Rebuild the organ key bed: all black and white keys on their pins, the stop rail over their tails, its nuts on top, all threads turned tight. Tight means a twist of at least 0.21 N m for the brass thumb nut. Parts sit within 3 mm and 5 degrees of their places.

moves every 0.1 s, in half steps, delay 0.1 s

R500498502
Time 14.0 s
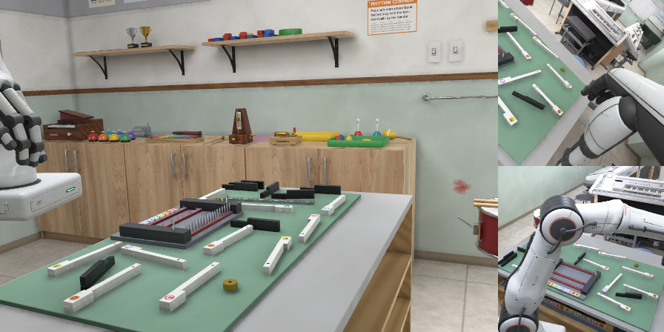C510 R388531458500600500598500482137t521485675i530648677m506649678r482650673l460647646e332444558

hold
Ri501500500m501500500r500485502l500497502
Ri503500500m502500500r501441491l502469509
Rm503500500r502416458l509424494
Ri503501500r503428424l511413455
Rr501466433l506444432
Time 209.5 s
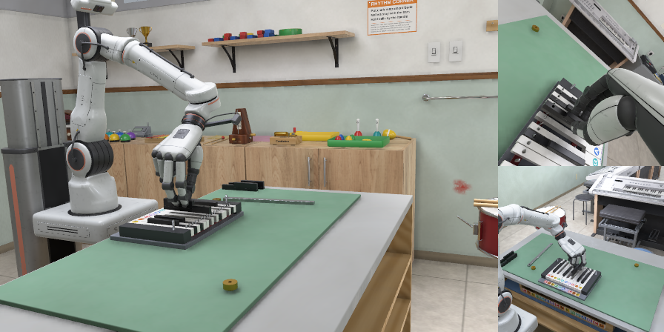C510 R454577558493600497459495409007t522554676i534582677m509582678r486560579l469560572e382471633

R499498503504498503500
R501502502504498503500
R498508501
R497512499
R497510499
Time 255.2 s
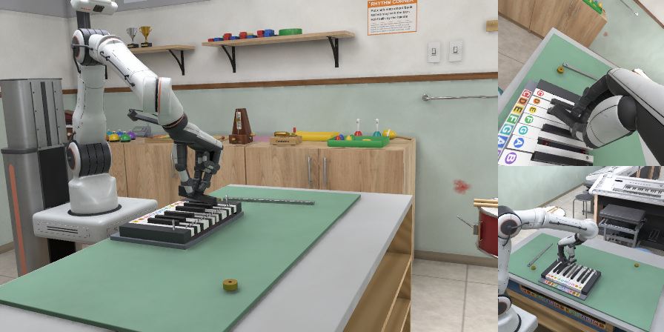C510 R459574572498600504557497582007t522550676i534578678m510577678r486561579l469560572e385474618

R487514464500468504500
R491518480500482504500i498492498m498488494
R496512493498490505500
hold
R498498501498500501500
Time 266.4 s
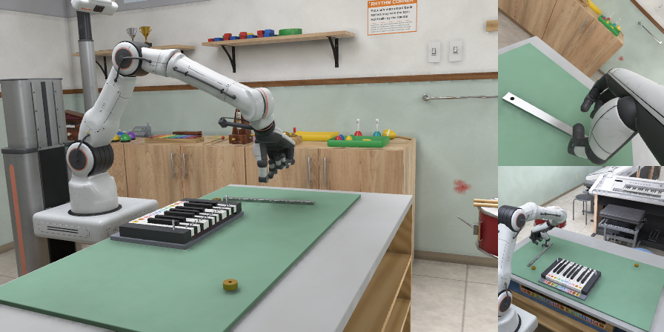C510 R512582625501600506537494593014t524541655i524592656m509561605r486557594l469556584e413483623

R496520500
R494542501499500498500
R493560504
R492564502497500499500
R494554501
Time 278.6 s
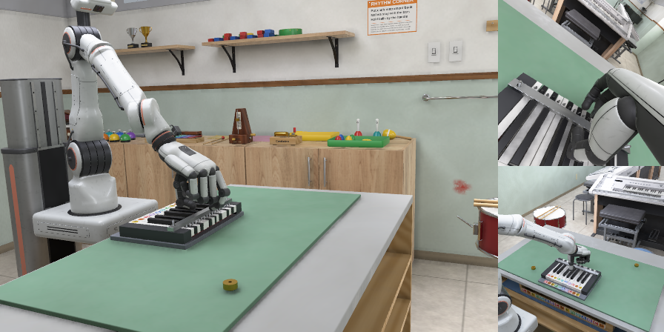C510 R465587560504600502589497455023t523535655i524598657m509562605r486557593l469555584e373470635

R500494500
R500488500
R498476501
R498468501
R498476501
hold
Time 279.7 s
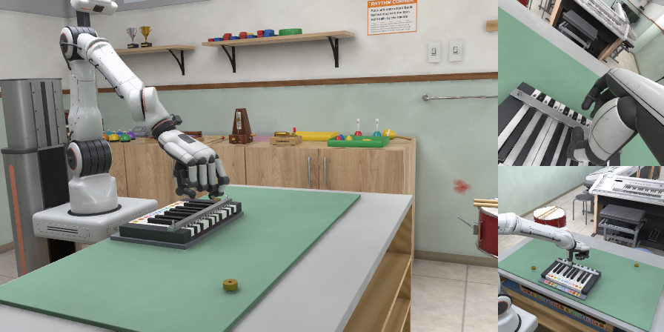C510 R465578562504600502588498453023t523535655i524598657m509562605r486557594l469555584e368469640

R504500564501518502500
R505502562499516503500
R505502559500516500500
R505504559500516500500
R504506560501518502500
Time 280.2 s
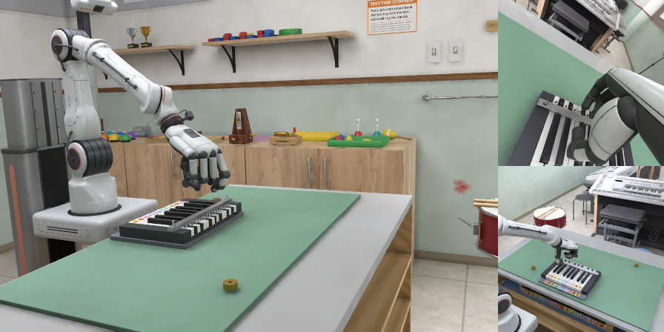C510 R466578578503600501580498440023t523535655i524598657m509562605r486557594l469555584e358470647

R505506562501518502500
R506506565501518502500
R506506568501520502500
R505508575503522501500
R506508586503524501500
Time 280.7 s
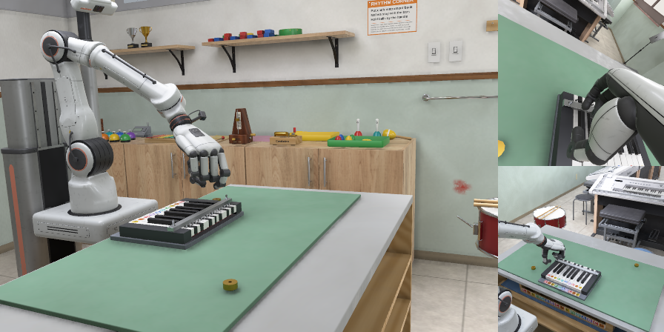C510 R467580595502600500569499427023t523535655i524598657m509562605r486557594l469555584e351471646

R508508596502528503500
R509508603502530503500
R507508599504528503500
R506506581504522503500
R503504558505514504500
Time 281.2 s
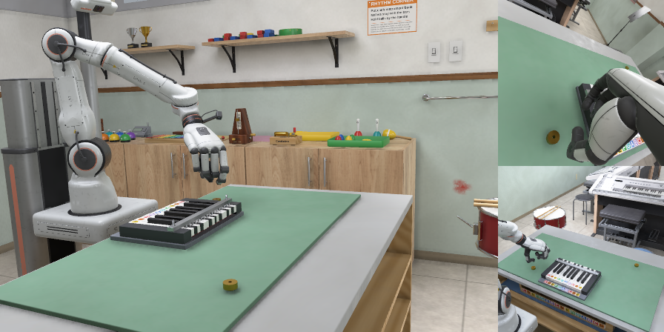C510 R469581621502600498548498412023t523535655i524598657m509562605r486557594l469555584e356470639

R500502530505508504500
hold
R499500498
hold
hold
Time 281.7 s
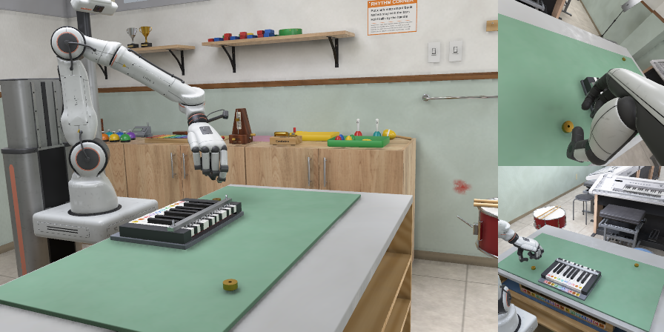C510 R470582629500600500541500409023t523535655i524598657m509562605r486557594l469555584e362470639

hold
hold
hold
R497516495
R496534493
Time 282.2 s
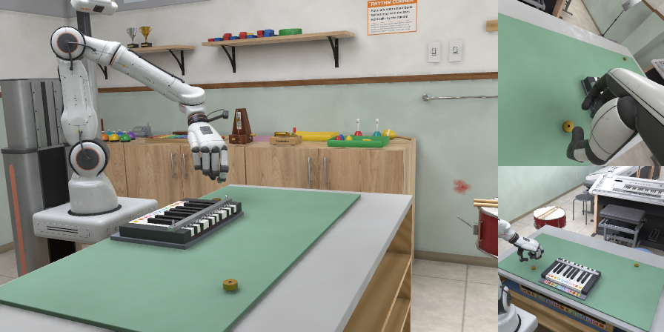C510 R470582629500600500541500409023t523535655i524598657m509562605r486557594l469555584e361470639

R495552496
R496560497
R496556497
R498546497
R497532499
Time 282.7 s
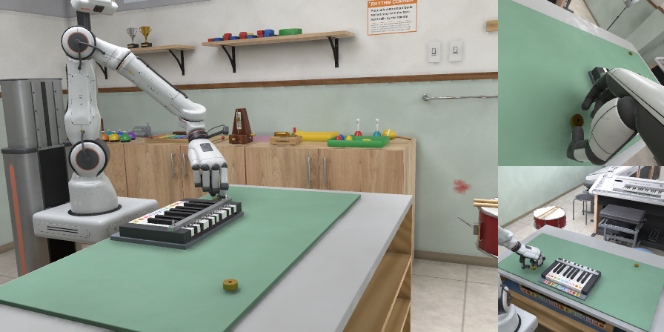C510 R469596627499600500541501409023t523535655i524598657m509562605r486557594l469555584e369469641

R497518499
R499506498
Rt500500499
hold
R498502501
Rt501503500i500498501
Rt501505500i500496501
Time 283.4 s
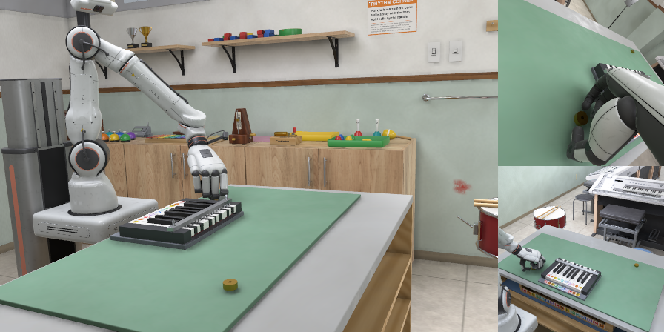C510 R469600627500600500541500409023t523536654i524597656m509562605r486557594l469555584e372469641

hold
Rt500503500i500495500
Rt500502500i501495500
Ri501495500
Rt500502500i500495500
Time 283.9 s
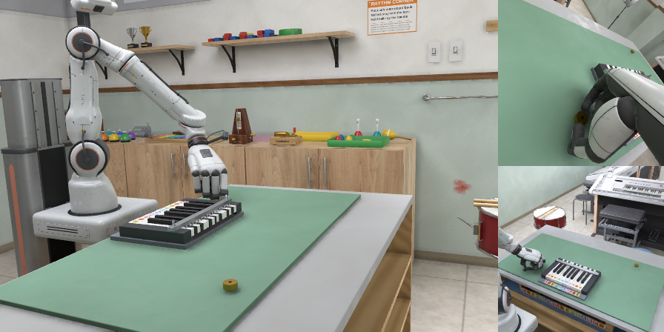C510 R469600627500600500541500409016t524541654i524594656m509562605r486557594l469555584e372469641

Rt500502500i500495500
Rt500502500i500495500
Rt500503500
Rt500503500i500496500
Rt500498500i500499500
Rt500501499i500497499m500500499r500500499
Rt501504498i501494498m500500496r500500496l501501497
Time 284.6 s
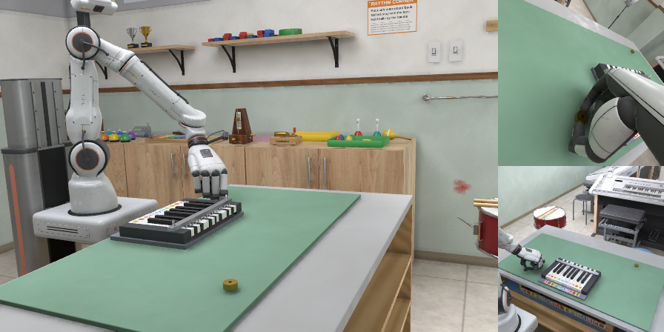C510 R469600627500600500541500409011t524543655i525589656m509562605r486557594l469555584e372469641

Rt501508497i501492497m500500495l502501496
Rm500500495r500500496
Rt500508497i501492497m500500495r500500496l501501496
Rm500500496r500500496
Rm500500496r500501496l500501497
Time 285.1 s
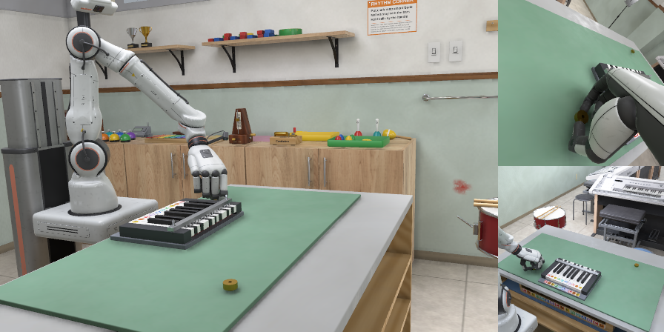C510 R469600627500600500541500409008t524545654i525587655m509562598r486557588l470556579e372469641

R499498498t501507498m500500496r500501496l500501497
R497484499
R495466496500498500500m500500496r499501496l500501497
R493450474500494500500
R489448444500490500500m500501497r499501497l500501497
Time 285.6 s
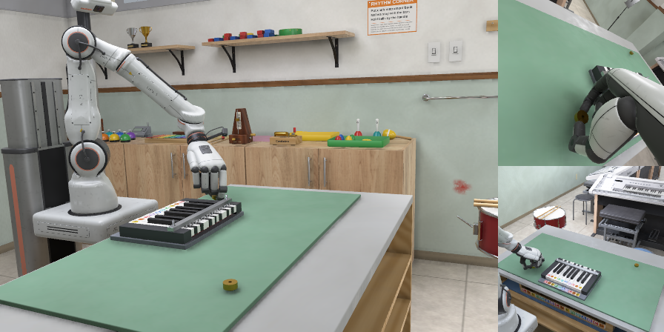C510 R468595627500600500542500409008t524545654i525587656m509562592r486558582l470558575e369469641

R484456413500484500500
R478468395500478500500m500502498r500502498l500501499
R475478386499478498500
R476482387497478499500
R478488395497480499500r500502499
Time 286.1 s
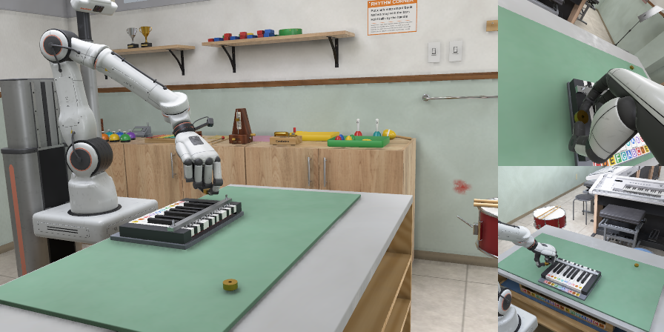C510 R464586602499600502558502418009t524545654i525587656m509564589r486560580l469559572e353471643

R481490405497482499500
R481492412497484499500
R483492420497484499500
R484492426496486497500
R484494431497488499500
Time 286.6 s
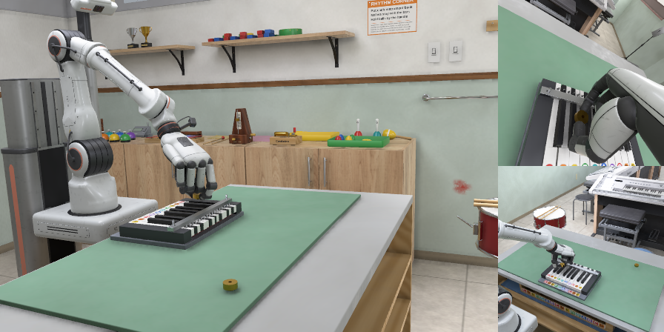C510 R459584578499600502571502430009t524545654i525587656m509564589r486561579l469559572e356470648

R484494431497488499500
R486494430497486499500
R485494428497486499500
R484496431497486499500
R483496425498486501500
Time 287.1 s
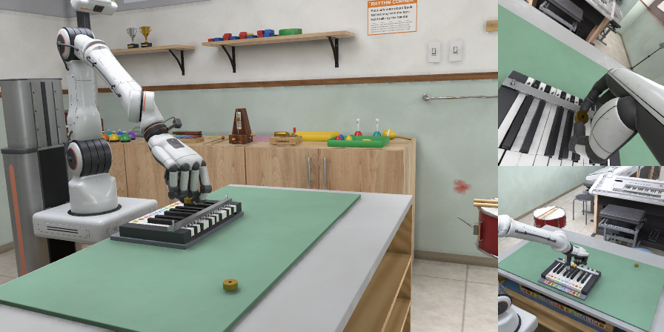C510 R456582559500600501579501439009t524545654i525587656m509564589r486561579l469559572e365469644

R482496414498484501500
R481496405497480499500
R482498409497482499500
R483498420498484501500
R487502443498488501500
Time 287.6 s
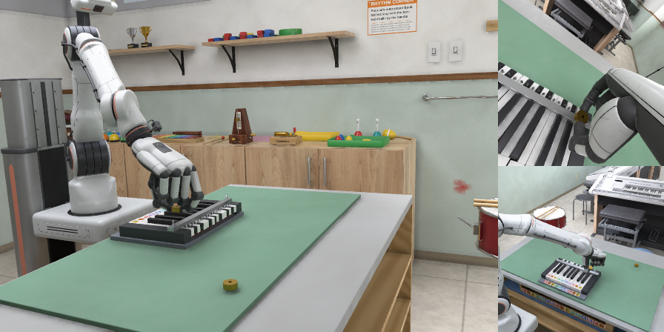C510 R451582536500600501588501452009t524545654i525587656m509564589r486561579l469559572e374470629

R490506466499494498500
R495504487499498498500
hold
hold
R499498503498500501500
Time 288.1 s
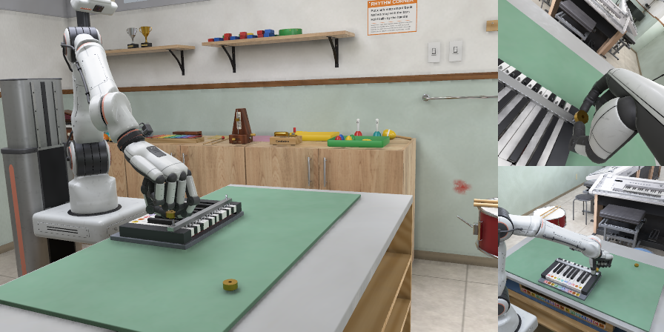C510 R450583529500600501590500457009t524545654i525587656m509564589r486561579l469559572e377472621

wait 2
R500498500
hold
R501500502
R502504503
R504504503
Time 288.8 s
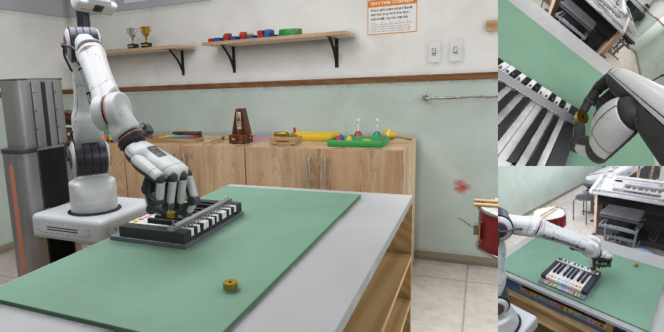C510 R450583529500600500590500457009t524545654i525587656m509564589r486561579l469559572e377472621

R501504502
R500504500
R499506498
R502506499
R500508500
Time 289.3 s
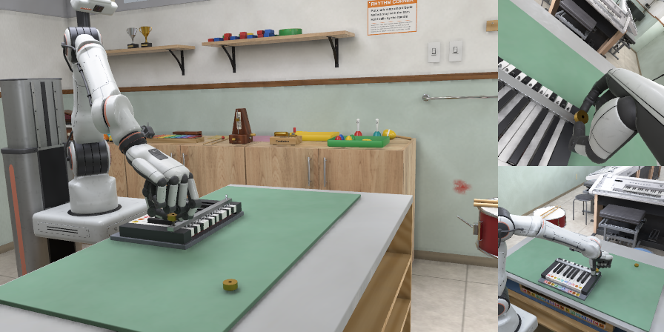C510 R450585529500600500590501457009t524545654i525587656m509564589r486561579l469559572e378472621

R499508503
R499510503
R498508501
hold
R500498500
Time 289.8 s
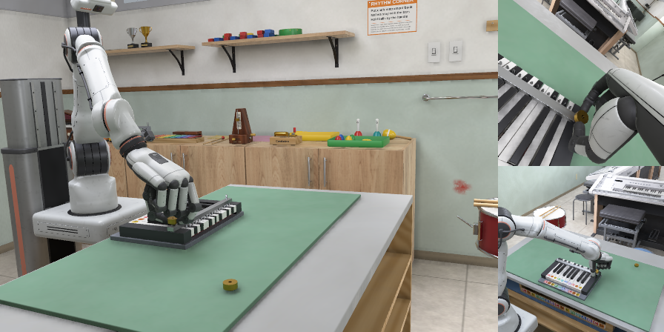C510 R450587529500600500590500457009t524545654i525587655m509564589r486561579l469559572e378472620

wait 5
Rt501505498i501496498
Rt500501500i500499500
Rt500499500i500501500
R498500501t500499500i500502500
Rt500498500i500502500
Rt500498500i500502500
Rt500497500i500503500
Rt500498500m500499502r500499501l500499501
Rt500499500i499502500m500499508r500498506l501497504
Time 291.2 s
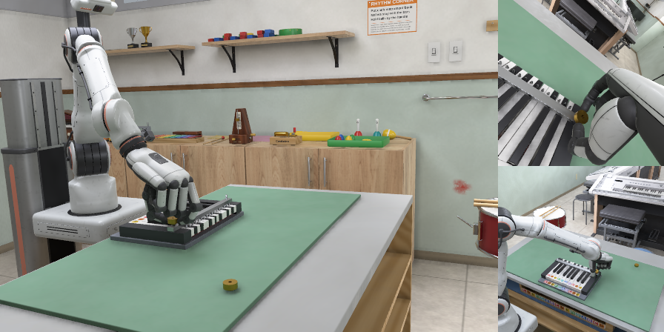C510 R450587529500600500590500457015t524541654i525590656m509564589r486561579l469559572e378472620

Rm500497510r500498505l502496506
R499498503499498498500i499501501m500498511r500498509l501498507
R500500504498498492500m499500508r500499506
R498500505497500490500m499501506r499500505l500500503
Rm500500503r500500503l501500502
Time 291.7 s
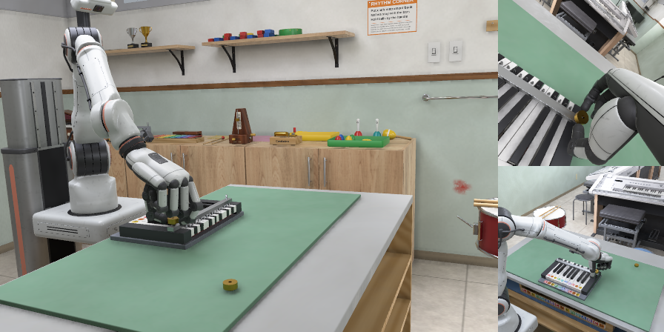C510 R451587529502600499591498458016t524540654i524592656m509561602r486558588l469556580e378472620

R498498501499500498500m500500502r500500503l501500502
Rl501500503
Rr500499502
Rr500499502
hold
R499498503
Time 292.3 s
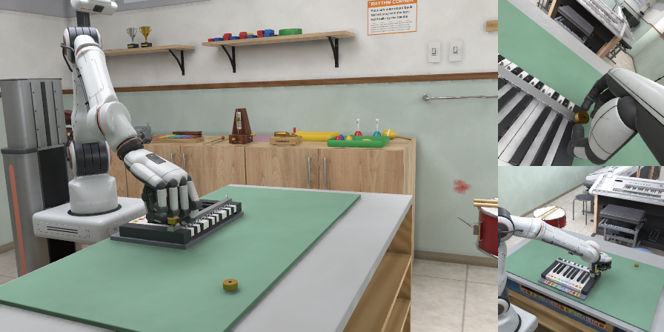C510 R451587530504600498590495457016t524540654i524593657m509562605r486557594l470556584e377472621

hold
hold
hold
R506498515499502498500
R511496528497502499500m500500501
R495496532
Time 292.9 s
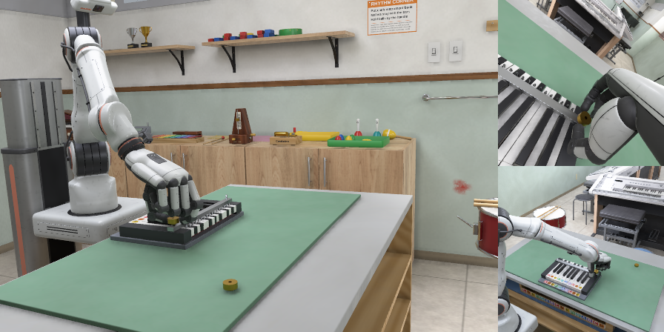C510 R452587532505600498590495457016t524540654i524593657m509562605r486557594l470556584e377472622

R477498524
R480498502
R495498482
R498500471
R491500471i500499499
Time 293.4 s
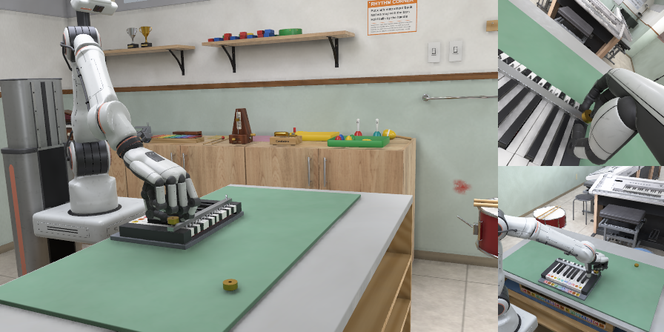C510 R449586533505600497590494457017t524540654i524594657m509562606r486557594l470556584e375471625

R484500475i500498499
R478500478
R474500482i501495498
R480498484
R517498481i501494498
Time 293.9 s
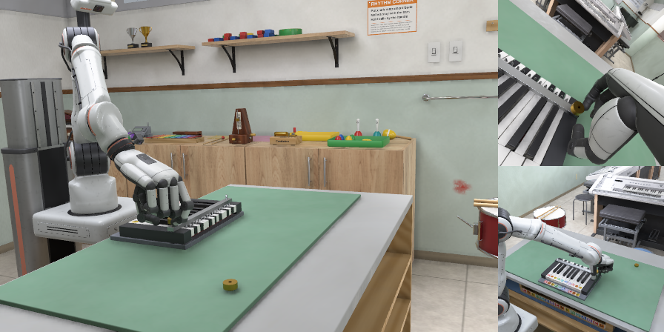C510 R445587527505600497590495457017t524540654i524595657m509562606r486557594l470556584e376472621

R552498478
R542500497i500500501
R512498518i500502501
R500496530
R505498529
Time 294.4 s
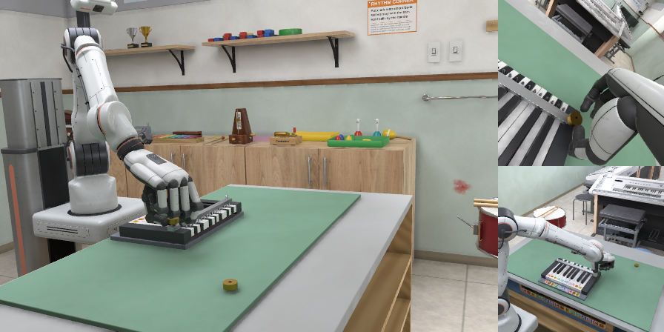C510 R451586526504600497590495457017t522539655i525592656m509562606r486557594l470556584e378473618

R515500526t502502500
R520498523t503503500
R523500521t503504499
R517498518t502505499i499500500
R482498521t501504499
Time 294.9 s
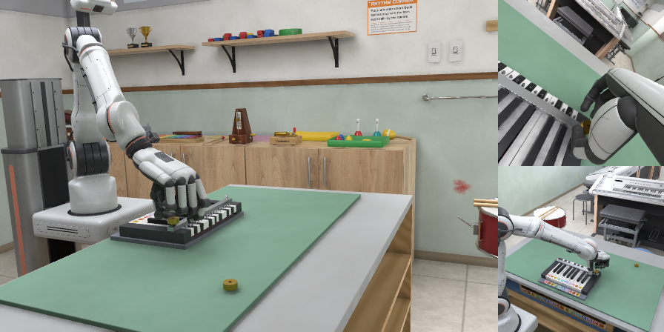C510 R456587532505600497590495457016t525540655i525593657m509562606r486557594l470556584e378472622

R446498523t499501500
R456498506t499499500
R485500485
R498502471
R491500468
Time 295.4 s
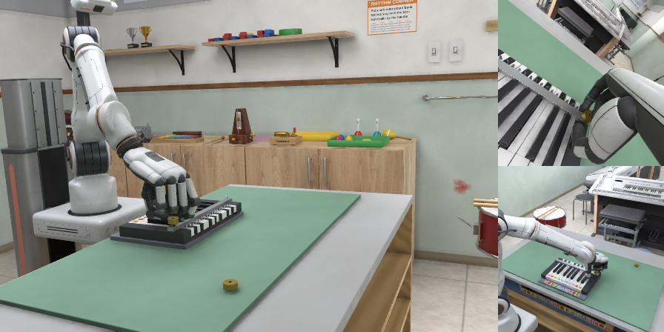C510 R450586534505600497590494457016t525541655i524593657m509562606r486557594l470556584e375471625

R483500473
R477500479
R474500482i501496499
R480498484i501495498
R517498481i501495498
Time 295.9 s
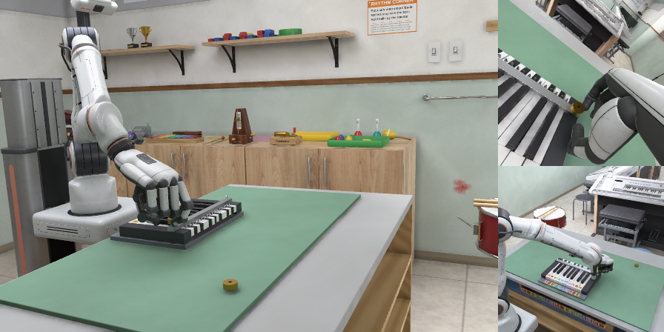C510 R445587527505600497590495457017t525541655i524595657m509562606r486557594l470556584e376472621

R552498478i500496498
R542500497i499500500
R512500518i500501501
R500498530
R505498529
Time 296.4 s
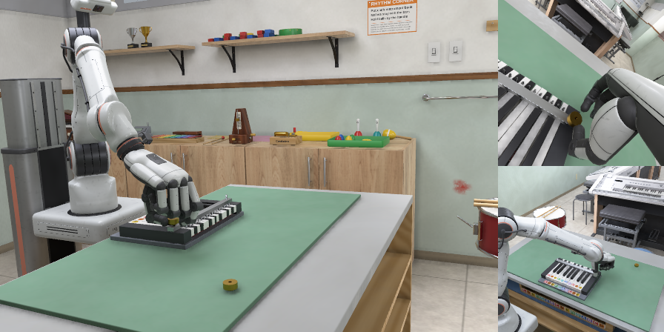C510 R451587526504600497590495457017t523539655i524592656m509562606r486557594l470556584e378473618

R513498527
R520498523
R525500520t502504499
R520498516
R497498511t501505499
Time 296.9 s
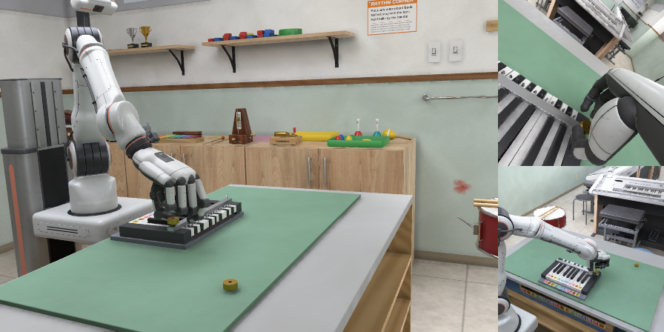C510 R456587532505600497590495457017t525539655i525593657m509562606r486557594l470556584e378472622

R472498504t500501500
R466498489t499499500
R477500479
R489500481
hold
